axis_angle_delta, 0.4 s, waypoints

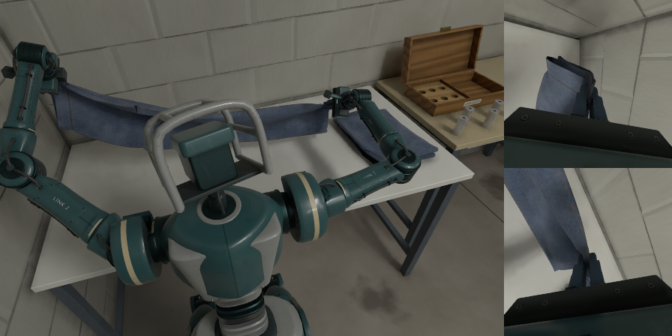R 571 -517 986, 81 17 -56, 59 -22 78, 8. L 589 416 1246, 69 19 -70, 72 -18 67, 7. Base. Camera -443 0 1673, 73 -13 -67, -24 -97 -7

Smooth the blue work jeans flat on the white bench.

right position: 6.0 -0.2 0.4; rotation: 0.03 -0.90 0.43 3.1; gripper: 0.6
left position: 1.2 0.0 0.7; rotation: 0.11 -0.55 0.83 3.1; gripper: 0.6
base: 0.0 0.0 0.0
